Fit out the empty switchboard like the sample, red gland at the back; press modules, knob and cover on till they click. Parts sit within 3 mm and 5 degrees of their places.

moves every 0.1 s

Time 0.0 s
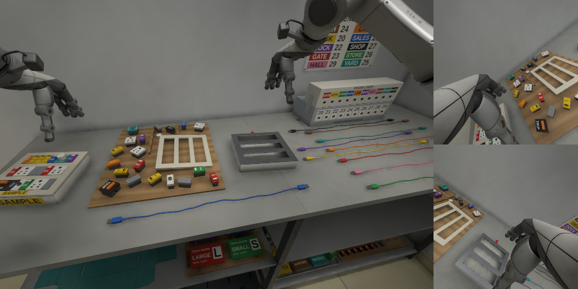C536 R542549385500600500483500599104t509490633i525612635m507613635r489613631e613537321 L402558353500600500517500401104t509510633i525388635m506387635r489387631e352548269 E491535

R500499499 L500499499
R500497499 L500497499
R500493499e499495501 L500493499e501495502
R500486498e499488501 L500486498e501488502
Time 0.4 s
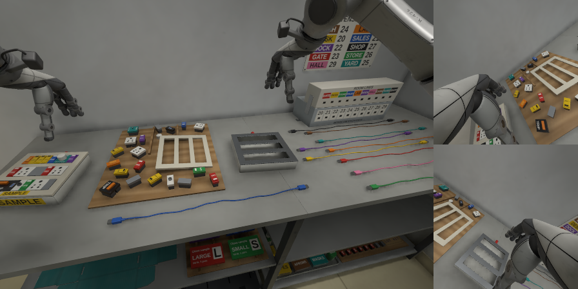C536 R542548385500600500483500599104t509490633i525612635m507613635r489613631e613537321 L402557353500600500517500401104t509510633i525388635m506387635r489387631e352548269 E491535

R501479498e499482501 L501479498e501482502
R501474498e497479502 L501474498e502479503
R500477499e497481502 L500477499e502481503
R500481499e498483502 L500480499e501484503
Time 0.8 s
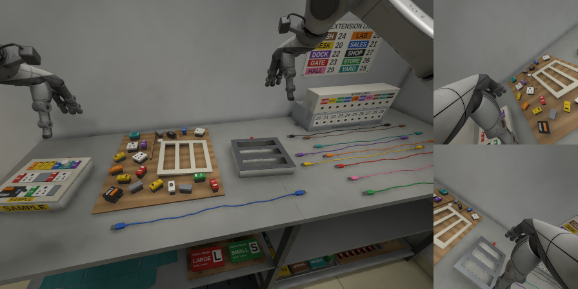C535 R542546385500600500483500599104t509490633i525612635m507613635r489613631e613536321 L402555353500600500517500401104t509510633i525388635m506387635r489387631e352547270 E491535

R500480499e498482502 L500480499e501482502
R500480499e499482502 L500480499e501482502
R500479498e499480502 L500479498e501481502
R500478498e499479501 L500478499e501479502
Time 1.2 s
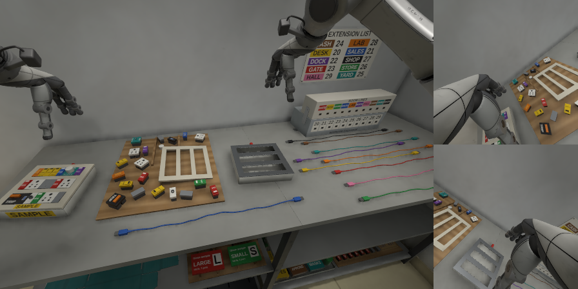C536 R542547384500600500483500599104t509490633i525612635m507613635r489613631e613538321 L402556353500600500517500401104t509510633i525388635m506387635r489387631e352548270 E491535

R501478499e499479501 L500478499e501479502
R501478499e498480502 L500477499e501480502
R500477499e498479502 L501477499e501479502
R500478499e498480502 L501478498e501480502
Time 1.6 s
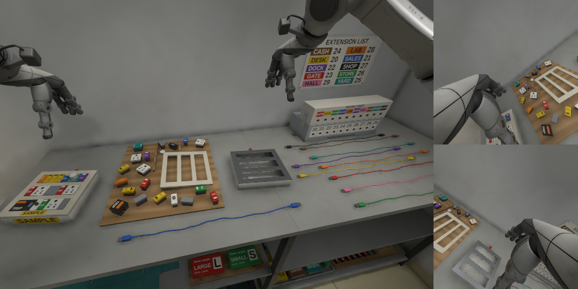C536 R542547384500600500483500599104t509490633i525612635m507613635r489613631e613537321 L402556353500600500517500401104t509510633i525388635m506387635r489387631e352548270 E491535

R500479498e499480502 L500479498e501481502
R500477498e498479502 L500477499e501479502
R500477499e498479501 L500477499e501478503
R501480499e499482501 L500481498e501482502
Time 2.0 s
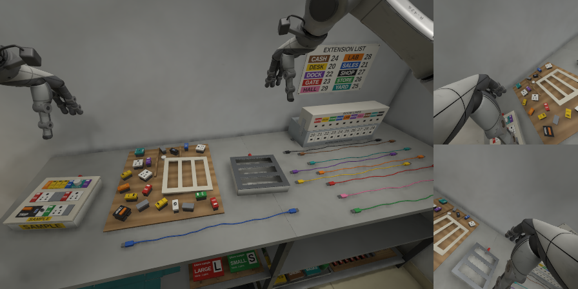C535 R542547384500600500483500599104t509490633i525612635m507613635r489613631e613537321 L402556353500600500517500401104t509510633i525388635m506387635r489387631e352547270 E491535

R501486499e500485501 L500487498e500486501
L501493499
hold
hold
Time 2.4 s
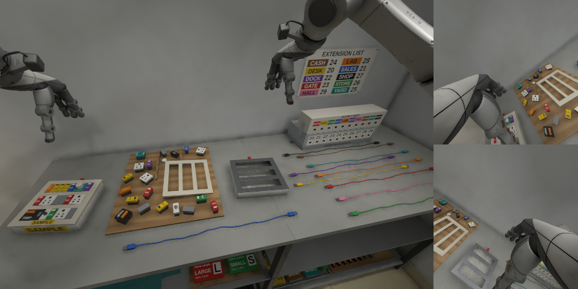C535 R542549385500600500483500599104t509490633i525612635m507613635r489613631e613537321 L402558353500600500517500401104t509510633i525388635m506387635r489387631e352548269 E491535

R500498499
hold
hold
B502501506
B507504518
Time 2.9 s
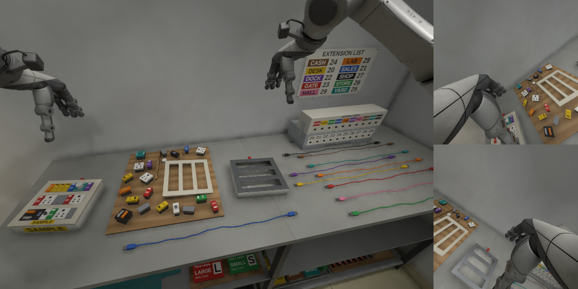C535 R542548384500600500483500599104t509490633i525612635m507613635r489613631e613537321 L402557353500600500517500401104t509510633i525388635m506387635r489387631e351548270 E491535

B512508533
B517511547
B521514559
B524516568
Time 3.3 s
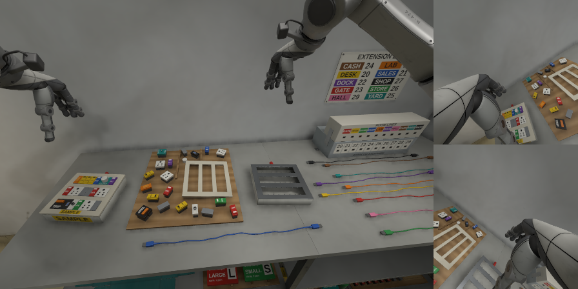C535 R541549385500600500483500599104t509490633i525612635m507613635r489613631e612537321 L402558353500600500517500401104t509510633i525388635m506387635r489387631e351548270 E491535

B526519574
B527519577
B527519578
B526518576
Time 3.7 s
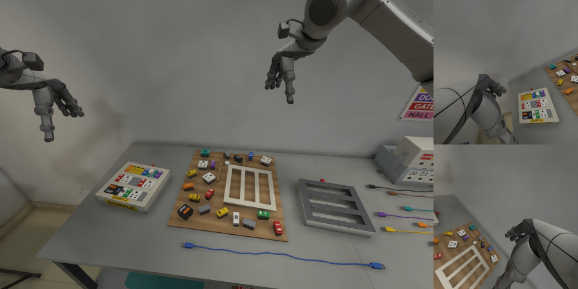C536 R542548384500600500483500599104t509490633i525612635m507613635r489613631e609537325 L402558353500600500517500401104t509510633i525388635m506387635r489387631e349548266 E491535

B524517569
B521515560
B517512549
B513508537
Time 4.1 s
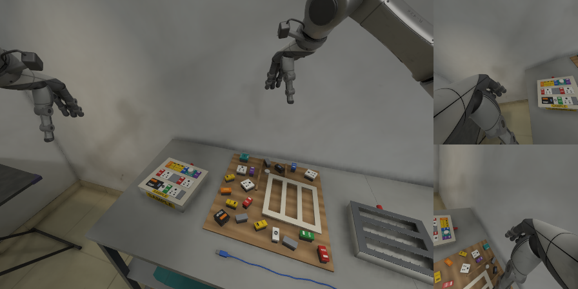C536 R542548384500600500483500599104t509490633i525612635m507613635r489613631e614537320 L403558352500600500517500401104t509510633i525388635m506387635r489387631e352547268 E491535

B508504522
hold
hold
hold
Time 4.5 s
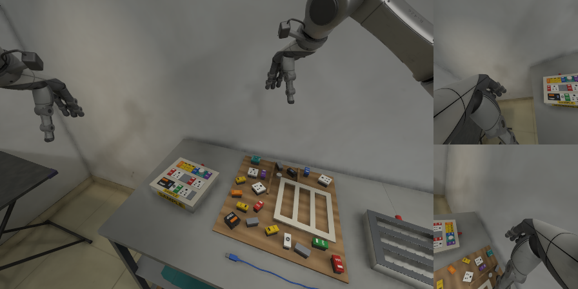C536 R542548384500600500484500599104t509490633i525612635m507613635r489613631e614537320 L403558353500600500517500401104t509510633i525388635m506387635r489387631e352547269 E491535

hold
hold
hold
E486503
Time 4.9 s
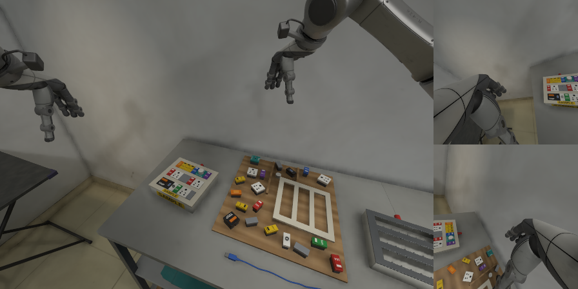C536 R542548385500600500483500599104t509490633i525612635m507613635r489613631e613537321 L402558353500600500517500401104t509510633i525388635m506387635r489387631e352548269 E491535

E459510
E423519
E392527
E375532
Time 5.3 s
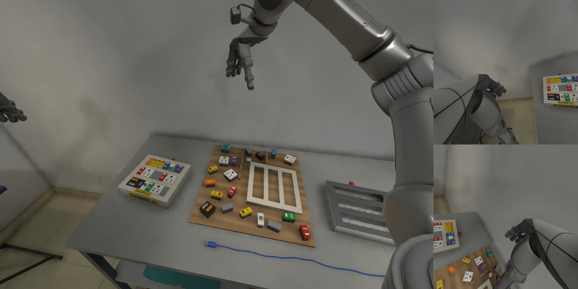C539 R503547391500600500460500592104t509490633i525612635m507613635r489613631e588536346 L376556327500600500540500408104t509510633i525388635m506387635r489387631e346546234 E477539

E376531
E396526
E430517
hold
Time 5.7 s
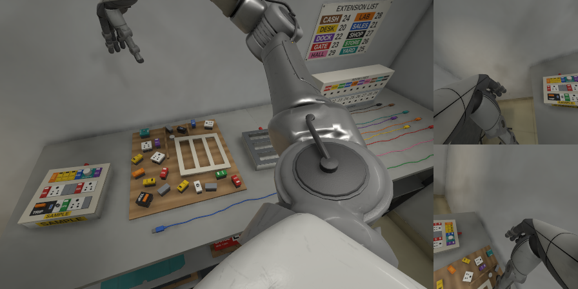C545 R431545378500600500424500565104t509490633i525612635m507613635r489613631e527533375 L345554264500600500576500435104t509510633i525388635m506387635r489387631e360544167 E451545

hold
hold
hold
hold
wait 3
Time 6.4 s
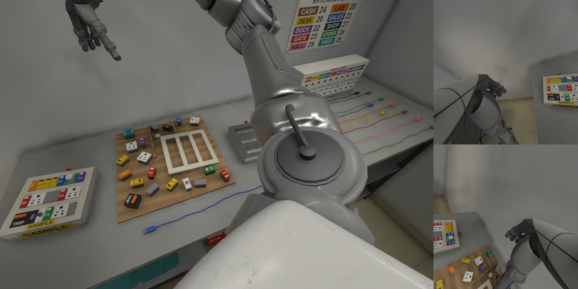C546 R423545374500600500420500560104t509490633i525612635m507613635r489613631e519533377 L343554256500600500580500440104t509510633i525388635m506387635r489387631e364544160 E448546

Rr499483501
Rr499454491
Ri501500500r500435460
Rr501453443
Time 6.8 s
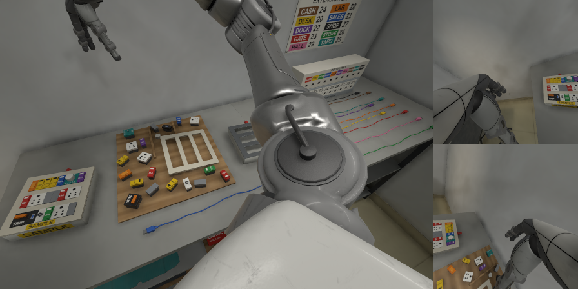C546 R423545374500600500420500560104t509490633i525612635m507613635r488551605e519533377 L343554256500600500580500440104t509510633i525388635m506387635r489387631e364544160 E448546

Rr502481454
hold
Rr500500494
Rr500500498
R501501498499500500500
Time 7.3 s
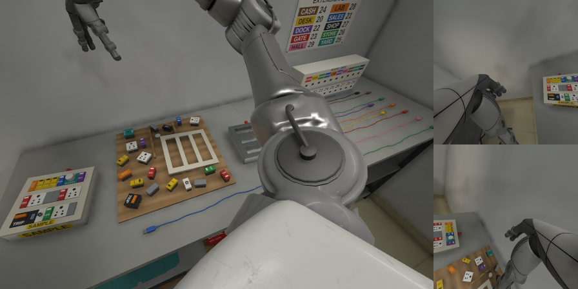C546 R423545374500600500420500560104t509490633i526612635m507613635r489543571e519533377 L343554256500600500580500440104t509510633i525388635m506387635r489387631e364544160 E448546

R498506493497499501500
R494514485493499503500e498508501
R490523476487499504500e499513502
R487530467481499505500e499515502
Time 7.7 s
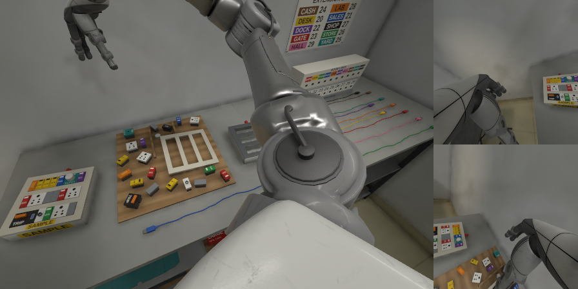C546 R420550368497599490420504559104t509490633i526612635m507613635r489543571e519536377 L343554256500600500580500440104t509510633i525388635m506387635r489387631e364544160 E448546

R486536457475500505500e500522503
R487540446468501505500e502527503
R489540438460504505500e502531502
R492536432452508503500e505536502
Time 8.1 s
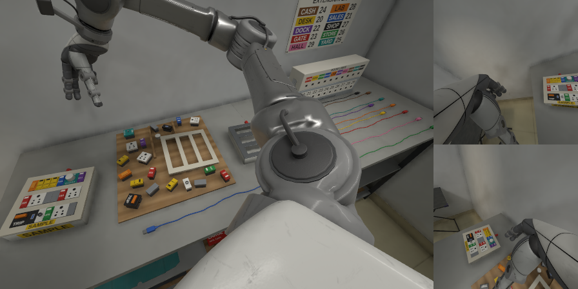C546 R415565346490586450420523555104t509490633i526612635m507613635r489543571e520545378 L343554256500600500580500440104t509510633i525388635m506387635r489387631e364544160 E448546

R495528431445513499500e508539501
R496519434437519495500e509542499
R493509445431524489500e510546497
R488498461427529484500e512544496
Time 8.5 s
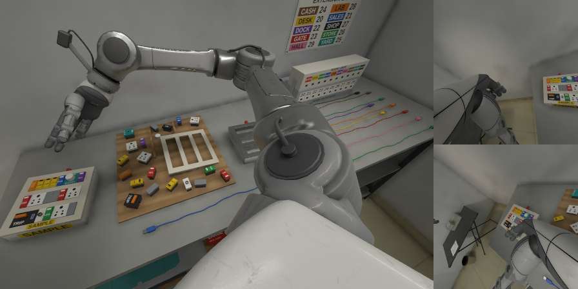C546 R411571318475523406435568534104t509490633i526612635m507613635r489543571e524561378 L343554256500600500580500440104t509510633i525388635m506387635r489387631e364544160 E448546

R483492482425533479500e511542494
R477491503423535474500e509539493
R474494520422536471500e506535492
R474503532422535470500e503532492
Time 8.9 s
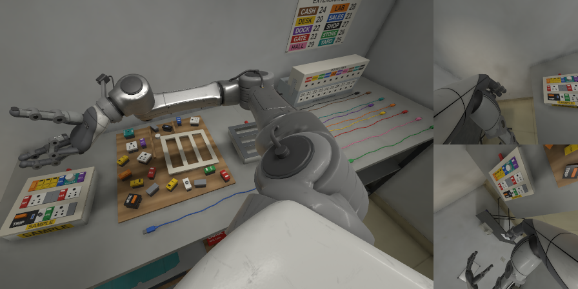C546 R400565319429454446467589468104t509490633i526612635m506613635r489543571e527575376 L343554256500600500580500440104t509510633i525388635m506387635r489387631e364544160 E448546

R478512538424533470500e501529492
R483524539427532470500e498526492
R490534537428531471500e497523492
R498544530430530472500e496522492
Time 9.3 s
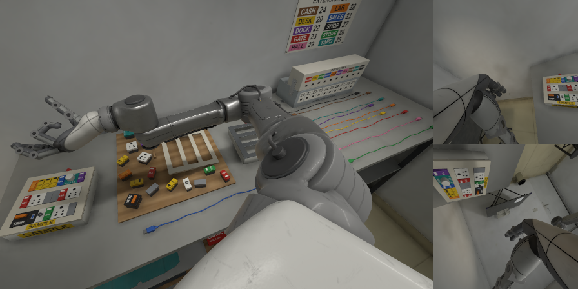C546 R391575338406479528467534412104t509490633i526612635m506613635r489543571e528584373 L343554256500600500580500440104t509510633i525388635m506387635r489387631e364544160 E448546

R506551521434530474500e495520492
R513558511437530474500e495519492
R519560502442530475500e496517493
R524558494447530475500e496516493
